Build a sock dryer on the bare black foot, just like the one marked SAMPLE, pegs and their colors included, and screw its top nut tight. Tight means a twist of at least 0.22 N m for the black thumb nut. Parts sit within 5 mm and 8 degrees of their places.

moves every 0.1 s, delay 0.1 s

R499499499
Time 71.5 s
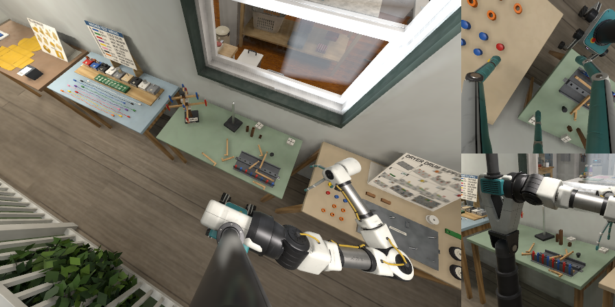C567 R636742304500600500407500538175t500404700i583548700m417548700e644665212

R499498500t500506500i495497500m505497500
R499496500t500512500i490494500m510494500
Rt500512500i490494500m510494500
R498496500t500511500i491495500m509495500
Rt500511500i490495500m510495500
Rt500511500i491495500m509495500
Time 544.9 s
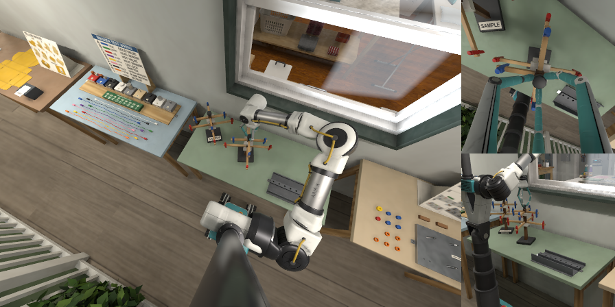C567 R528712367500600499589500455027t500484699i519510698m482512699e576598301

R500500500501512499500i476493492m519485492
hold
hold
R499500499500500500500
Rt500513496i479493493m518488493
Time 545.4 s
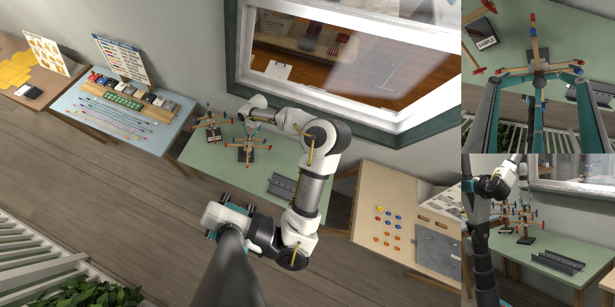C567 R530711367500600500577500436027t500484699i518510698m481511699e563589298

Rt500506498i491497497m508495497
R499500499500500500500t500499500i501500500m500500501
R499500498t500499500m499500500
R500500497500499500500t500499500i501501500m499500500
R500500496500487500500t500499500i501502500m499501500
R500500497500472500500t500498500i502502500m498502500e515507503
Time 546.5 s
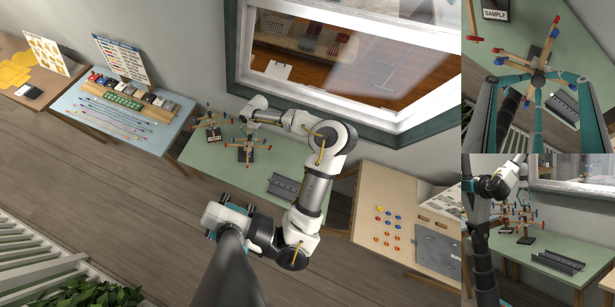C567 R530712366500600500598500480036t500478700i522512698m479513699e572593299

R499499500500423500500t500501500e529526507
R499499500500423500500
R498499500500423500500e524525506
R498499500500423500500
R499499499499423500500e519524505
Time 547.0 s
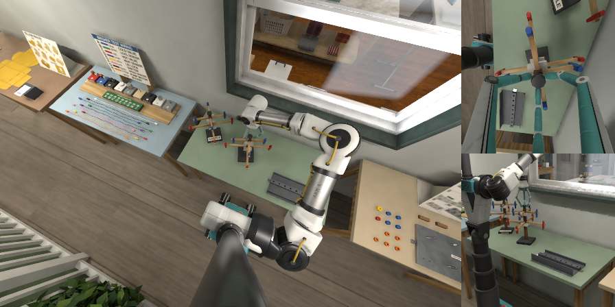C567 R530712367500600500560500580033t500478699i520512699m480512699e583602302

R499499499499422500500
R499499499499422500500e515523504
R498499500500422500500
R498499499500423500500e512522504
R499499499500423500500e512521503
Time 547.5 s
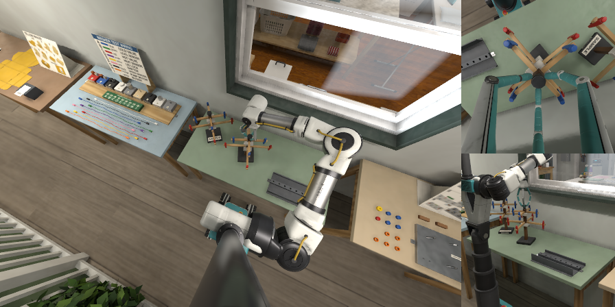C567 R530712366500600500462501592033t500479699i520512699m480512699e590611303

R499499499499423500500
R498500500499422500500e509520503
R499499500500422500500
R499499500500422500500e507516502
R498499499500422500500
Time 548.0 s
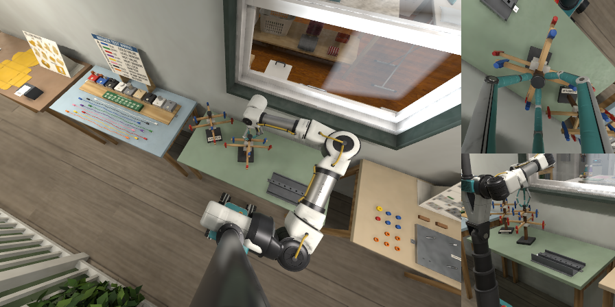C567 R530712366500600500401500514033t500478699i520512699m480512699e594619304

R498499499500422500500e505517503
R498499499500423500500e506517502
R498500500500423500500e505516502
R498499500500423500500t500499500i501501501
R498500499500427500500i498499501m503497500e503513502
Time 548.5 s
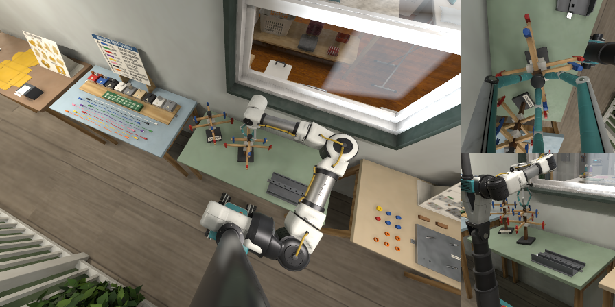C567 R529712366500600500437500422033t500478699i520512699m480512699e596625305

R499499499500434500500i497498501
R499499499500451500500t500499500i496498500m503498500
R499499499500470500500i499499500m500501500
Rt500504499i495496498m506498498
R499499500500496500500t500509498i490493496m511494496
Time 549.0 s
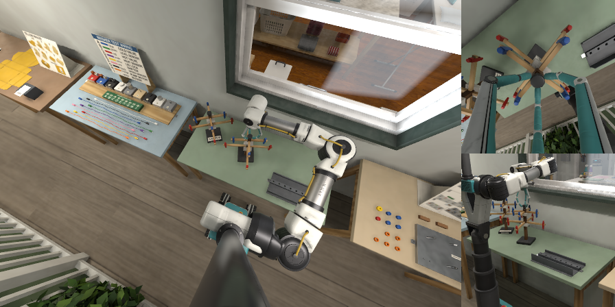C567 R529712366500600500512500401032t500476699i518511700m481510699e597629306

R499499500500511500500t500509498i488492496m512493496
R499499500500528500500e498494500
R498499500500547499500i489493496
R498499500500561499500
R499499500500570499500e496488499
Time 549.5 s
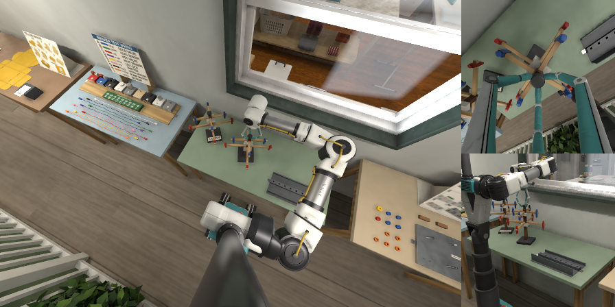C567 R529712367500600500494500400028t500478699i517510699m483510699e597628306

R499499499500575500500
R499499499500577500500e496485498
R499499499500578499500t500509498i487493496m512492496
R499499499500578499500e494484498
R499499499500578499500
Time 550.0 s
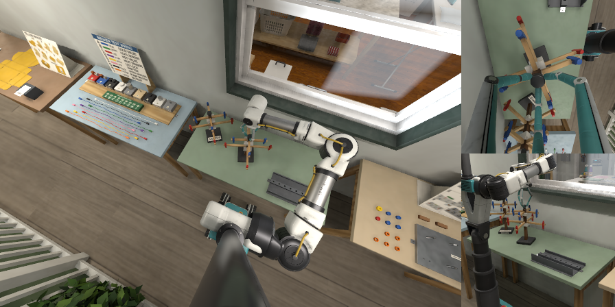C567 R529712367500600499414500449028t500479699i517510699m483510699e595623305

R499499499501578500500m513491496e494483497
R499499499500578500500t500508498i488493496m512492496
R499499499500577500500e492482497
R499499498500577500500
R499499498500578499500i488492496e489481497
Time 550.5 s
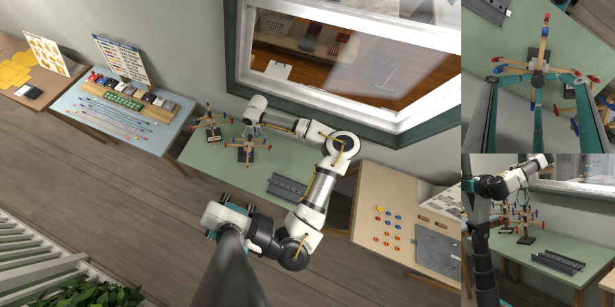C567 R529712367500600500408500539028t500479699i516511699m483510699e593617304

R499499498500578499500t500507498i489493496m510492496
R499499498500578499500t500507498i488492496m512491496e486480497
R499499498500578500500t500508497i487491495m513491495
R499499498500578500500e483478497
R498500498500578500500
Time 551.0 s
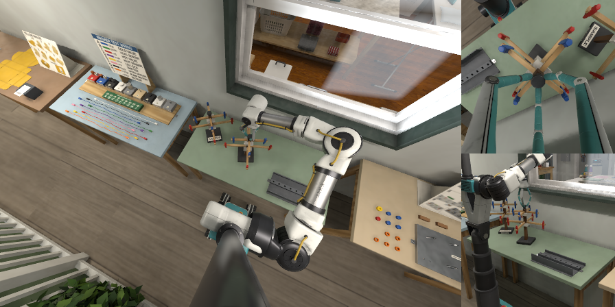C567 R530712366500600500497501600028t500479699i517511699m483511699e588609302

R498499498500577499500t500508498i487492496m512490496e478476496
R498499498500577499500
R498499498500577499500e474477496
R498499499500578499500i486493495m511490496
R498499499501578500500e469477495
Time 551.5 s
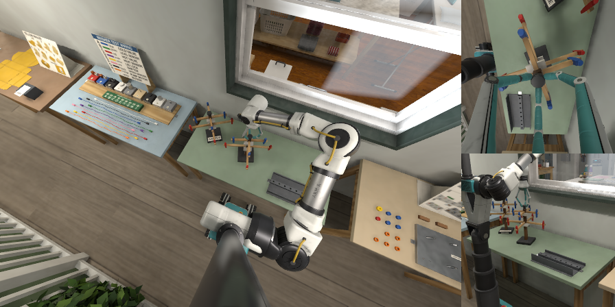C567 R530712366500600499584500554028t500479698i518511699m484511699e580600301

R498499499501578500500
R498499499501573500500
R498499499500566499500e466483496
R498499499500548499500
R498499500500529499500e479492498
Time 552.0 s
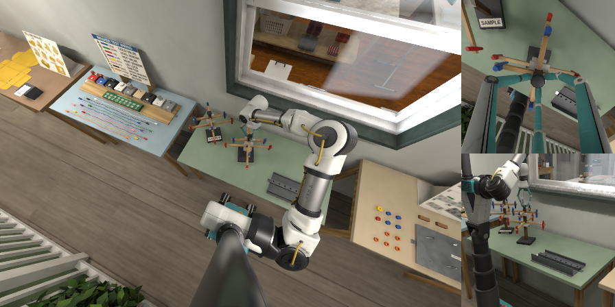C567 R530712366500600500591500458028t500479698i517511699m483510699e568591299

Rt500507498i488495496m510493496
Ri487494496
Rt500505499i490496497m508494497
Ri491495497
Ri492496498m507494498
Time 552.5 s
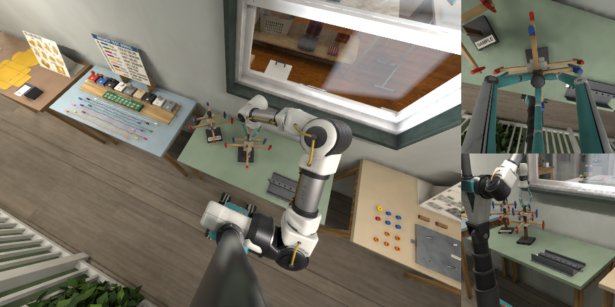C567 R530712367500600500577499436029t500479699i517511699m483510699e563589298

R498499499500500500500t500502499i496498499m503497499
Rt500500499i500501500m500501500
Rt500499500i501500500m499501500
Rt500498500i501501500m499501500
R499499499500489500500m499500500
R499499499500473500500e514507503
R499500499500454500500t500501500
R499499500500439500500e529517506
R499499500500430500500
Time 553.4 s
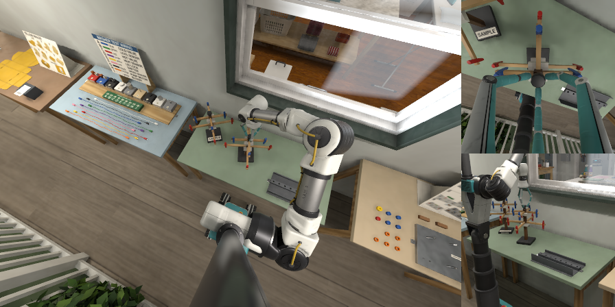C567 R530712366500600500589499455033t500476698i519513700m481511699e567590298

R499499500500426500500e533523507
R499499499500424500500
R499499499500424501500e530525506
R498499499499423501500
R498499500499423500500e524526506
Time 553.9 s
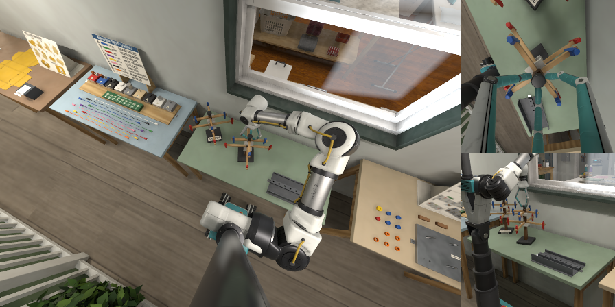C567 R530712366500600500588500548033t500477698i519513700m481511699e579598301

R498499500500423500500i500499499
R499499500500423500500e519524505
R499499499500423500500
R499499499500423500500e515523504
R498500499500423500500
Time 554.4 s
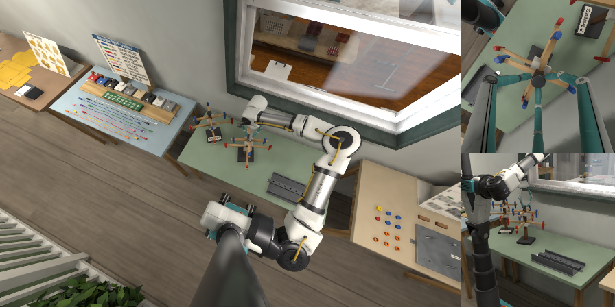C567 R530712367500600500504500600033t500477698i519513699m481511699e587608303

R498500499500423500500e512522504
R499499499499423500500
R498499499499423500500e510519503
R498499500500423500500
R499499500500423500500e508516502
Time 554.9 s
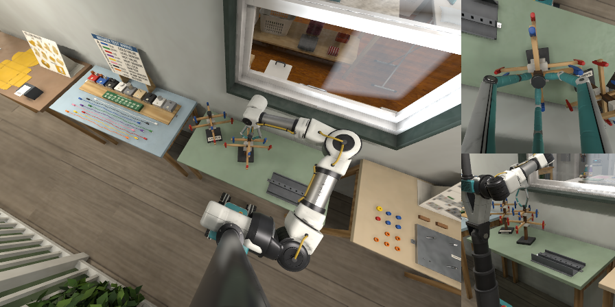C567 R529712366500600500416500555033t500477698i519513699m480511699e592616304

R499499499500423500500m501500499
R499499499500423500500
R498499499500423500500e506516502
R498499499500423500500
R499499500500423500500
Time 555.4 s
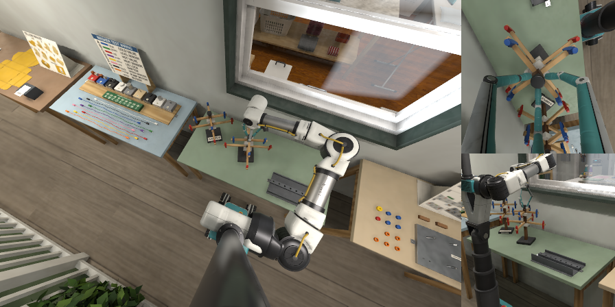C567 R529712366500600500410500457033t500477698i519513699m480512699e595623305

R499499499500424500500t500498501i501499501m499500501e504514502
R499500500500428500500i498497501m502498501
R499499500500435500500t500498501
R498499499500452500500i496497500m504498500
R499499499500471500500t500501500i498499499m502500499
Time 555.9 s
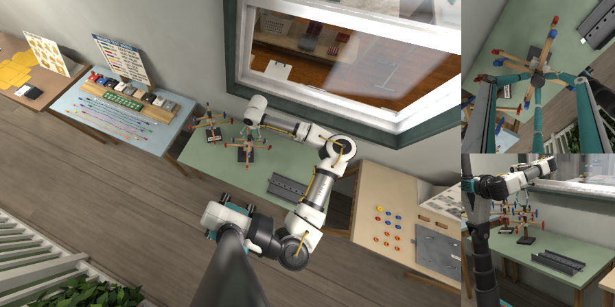C567 R529712367500600500486500401033t500475699i518511700m481510700e597628305

R499499500t500506498i493495497m507497497
Rt500510497i488492496m512494496
R498499500500510500500t500510497i487491495m514493495e498495500
R498499500500527500500
R498499500500546499500
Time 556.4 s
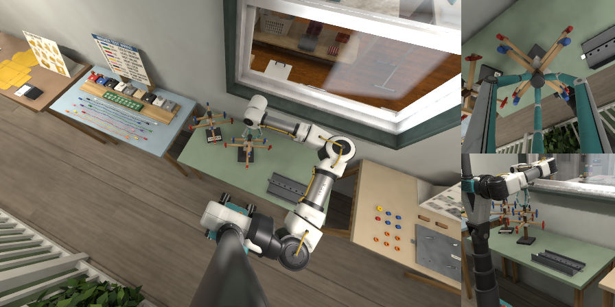C567 R530712366500600499510499400029t500478698i516511699m482509699e597629306

R499499500500561499500i486492495m512492496e497490499
R499499500500570499500
R499499500501575500500e497487498
R499499499501576499500
R499499499500577499500e495485498
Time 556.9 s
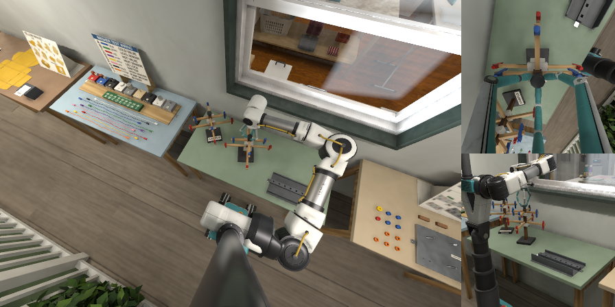C567 R529712367500600499439500421028t500478698i517511699m483510699e596625305

R499499499500577500500
R500499499500577500500e494484498
R500499499500577500500
R500499499500577499500e492484498
R499499499500577499500e490482498
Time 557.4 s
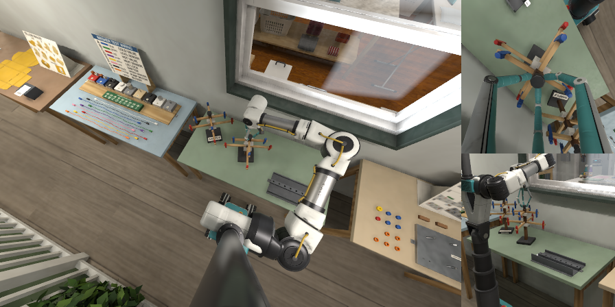C567 R529712367500600500401500512028t500479698i516511699m483510699e594619304

R499499498500578499500
R499499498500578500500e489480497
R499499498500577500500t500507498i486493495m512490495
R499499498500577500500
R499499498500577499500e485480497
